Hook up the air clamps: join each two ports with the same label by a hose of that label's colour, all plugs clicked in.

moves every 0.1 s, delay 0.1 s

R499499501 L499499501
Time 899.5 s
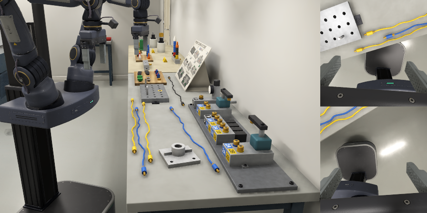C519 R442554526500600500470500405110e364487527 L480556618500600500470500405110e420486667

B501502505
B505507517
L500500501 B509514533
R501500502 B513520548
B516525558
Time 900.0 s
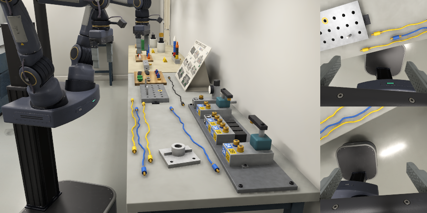C519 R454554536500600500479500402110e377487531 L483556632500600500479500402110e420486676

B518529566
B518529568
B517528568
B515525561
B513522551
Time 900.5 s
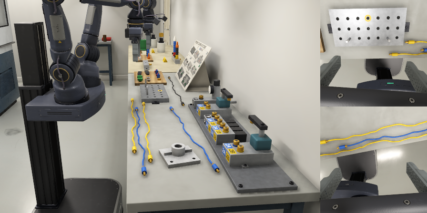C519 R480555569500600500501500400110e403487544 L487557668500600500501500400110e416486695

B510515536
B506508520
hold
hold
hold
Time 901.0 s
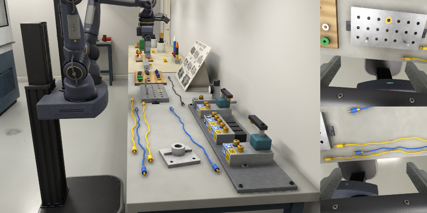C519 R488554583500600500511500401110e416487554 L486556683500600500510500401110e411486705

hold
hold
hold
hold
R501502502500497501494 L500502504500503501494
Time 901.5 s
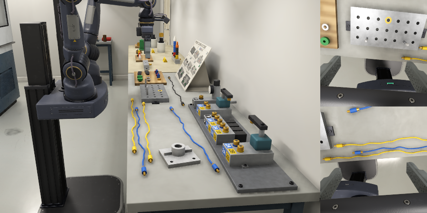C519 R488554583500600500511500401110e416487554 L486556683500600500510500401110e412486705

R503506506499494502483 L502506509500506502483
R506510509499491503500 L505509514500510503500
R508512511498488504471 L506512518501513504475
R510514513498485504500 L507514522501515505500
R512516515498484505473 L508515524501517505489
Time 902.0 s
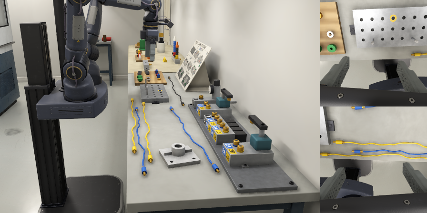C519 R492560588494600497529499404083e427488555 L489562691493600502490501400081e418487705

R512516516498484505500 L509515526501517505500
R513516516497483505492 L509516527502517505492
R514517516497483504500 L509517528502517505500
R514518517497483504495 L510516528502517505495
R514518518497483504500 L511516530503517505500
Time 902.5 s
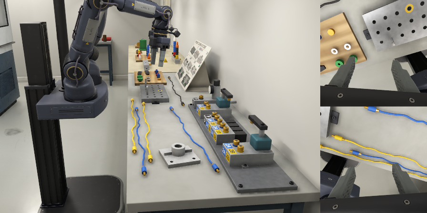C519 R500570597487598489558499419057e445493561 L495571705485599508459501409057e429491706

R515518518497484504500 L511517531503517505500
R517519518496484504500 L512517532503517504500
R518519519496483503500 L513517533504517504500
R518519520496483503500 L513517534504518504500
R518518520496484503500 L513517534504517504500
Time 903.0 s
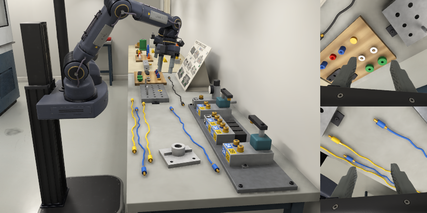C519 R510580607484596477580499440057e462502571 L503581723480596520432501427057e440498708

R518518519495484503500 L514517534504517503500
R518518518495483502500 L514516533504517503500
R518517519495483502500 L514516533505518503500
R519516519495483502500 L514515533505518503500
R518515518495483501500 L514514533505517502500
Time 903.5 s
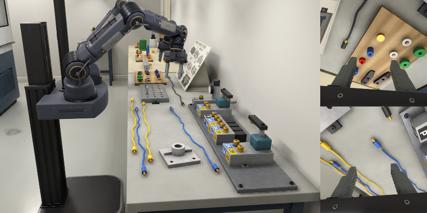C519 R521590618488593464595500468057e474514586 L511590741483593533412500453057e449506712

R518515518495483501500 L513514532506517502500
R518516517494483500500 L513516531506518502500
R517519516494484500500 L513517529506517502500
R514521513495485500500 L511520524505515501500
R510522509496487500500 L508521517504514500500
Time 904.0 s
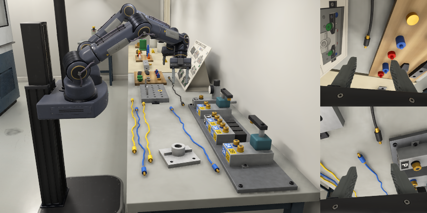C519 R531600627499588453600500498057e479525600 L519600758491588546402500482057e454514716

R505519504497490500500 L504519509503510500500
R502516501498493500500 L502516503503507500500
R501509499 L501509499
hold
L498499499500500500500
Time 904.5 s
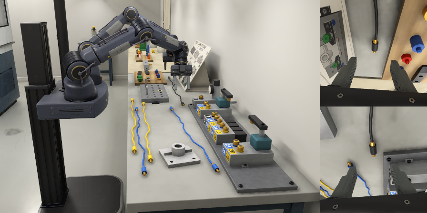C519 R533607628504586450600500509057e480528603 L521607760497587550400500493057e456516716

hold
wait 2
R498499498 L499498498
hold
L498498498
R499499499
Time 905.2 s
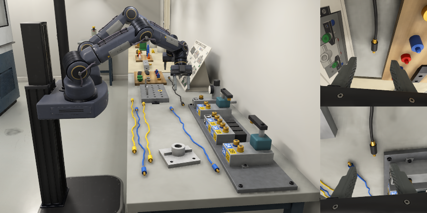C519 R532607628504587450600500509057e480528603 L520607760497587550400500493057e456516716

hold
hold
R499506495500500500486 L499504505500500500488
R499513492500500500471 L498511511500499500472
R499522490e507511493 L497519516500498500500
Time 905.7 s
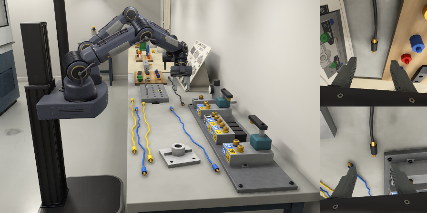C519 R532610626504587450600500509057e481529602 L520609763496587550400500493057e457517718

R499527490 L497525517
R499527493 L498527511500499500500
R499524497 L499525504
R499517499 L499518500
R499510499 L499511499
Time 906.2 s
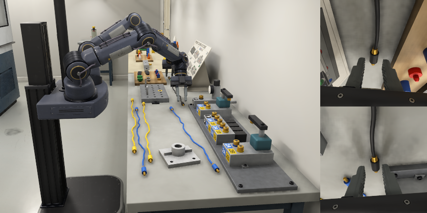C519 R532622624504586450600500509028e484534601 L519622768495587549400499491029e460525720

R499505499 L499506499
R499503499 L499503499
hold
hold
R499499499500500500472 L499498499501500500471
hold
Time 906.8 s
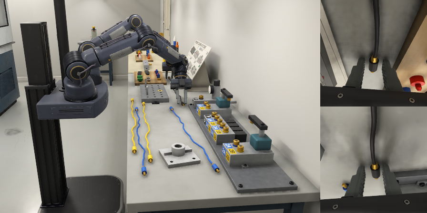C519 R532625624504586450600500509028e484536601 L519625768495587549400500491029e462527720

hold
hold
hold
hold
hold
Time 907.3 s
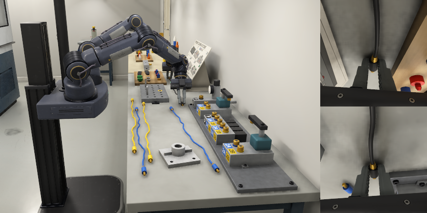C519 R532625624504586450600500509014e484536601 L519625768495586550400500491014e462527720

hold
R499491500 L499490497
R498480502501500500500 L499480495499499499500
R497469503504502499500 L498468492496497499500
R495463504507505499500 L496462490493495498500
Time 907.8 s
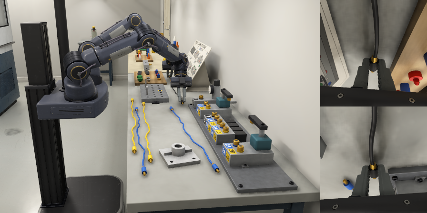C519 R532619625504587451600500509014e483531600 L519619767495587549401500490013e459522720

R494462504511508499500 L495461487490492497500
R492464503513510500500 L494464486487489497500
R491468502514511499500 L492467485486488497500
R490472503515511498500 L491471484486488496500
R488477502515511497500 L490476482487489495500
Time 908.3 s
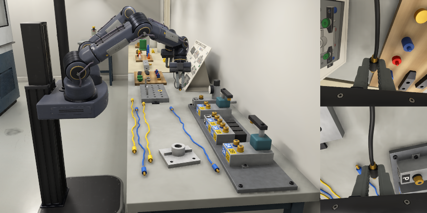C519 R529602627500595468600498494014e478521591 L517602761493595531403501474013e451515722

R486480502514511497500e489483471 L489479481487489494500
R485482502514511496500 L487481480487489493500
R485484501514510496500 L486483479487489492500
R484486501514510495500 L486486478487489492500
R483487501514511495500 L486487478487488492500
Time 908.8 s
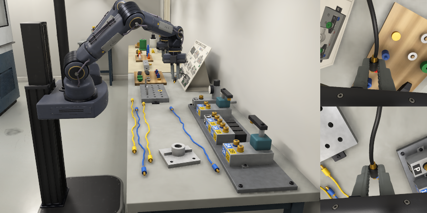C519 R521591629504600496596495471014e468508573 L510590750502600503412504452013e436505726

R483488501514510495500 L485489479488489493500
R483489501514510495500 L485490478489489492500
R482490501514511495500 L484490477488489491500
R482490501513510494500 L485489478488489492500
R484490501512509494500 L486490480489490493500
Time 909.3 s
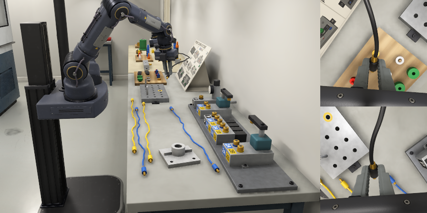C519 R512585630516597520587495451014e454499561 L502585738519597483425503434013e421497725

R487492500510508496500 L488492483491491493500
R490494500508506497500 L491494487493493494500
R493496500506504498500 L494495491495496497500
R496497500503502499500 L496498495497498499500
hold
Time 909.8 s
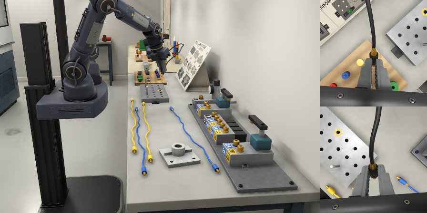C519 R507582630526591532580498440014e446495557 L497582731530591473434499424000e413494723

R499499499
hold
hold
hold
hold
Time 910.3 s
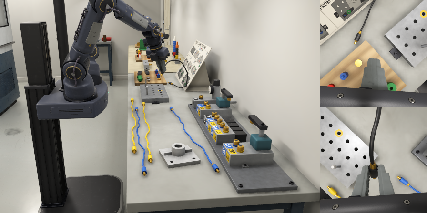C519 R507582630526591532580498440014e446495557 L497582731530591473435499424000e413494723

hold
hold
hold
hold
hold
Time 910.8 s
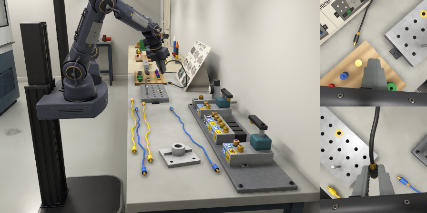C519 R507582630526591531580498440014e446495557 L497582731530591473435499424000e413494723

hold
L501502499502501502511
L504504498505501504529
L508507497507502507500
L510510497509503510540
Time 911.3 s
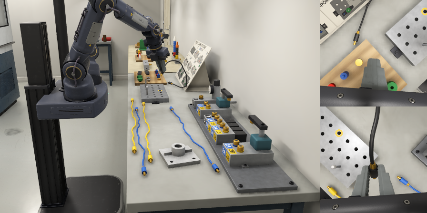C519 R507582630526591531580498440014e446495557 L499583731526594477434500425000e417495723

L512513497510504512540
L514513496511504512540
L515513496512504512531
L517513495513504512500
L518512496513504512500
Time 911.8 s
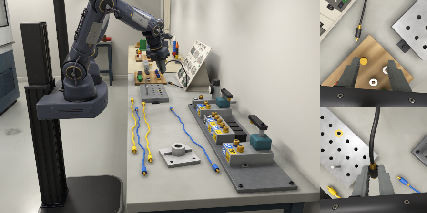C519 R507582630526591531580498440014e446495557 L507591729503600496428499430056e436501720

L519512496513504512500
L519511495513504511500
L519509496513504511500
L519507496513504511500
L518507496513504511500
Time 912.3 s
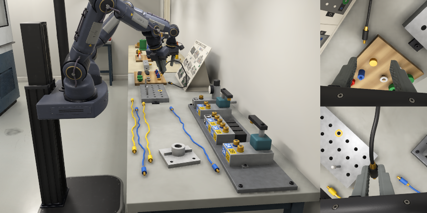C519 R507582630526591531580498440014e446495557 L517597727482596521424500436056e457513710

L514512496512504509500
L510518498511503508500
L505519500507502505500
L501517500504501503500
L499509500502501501500
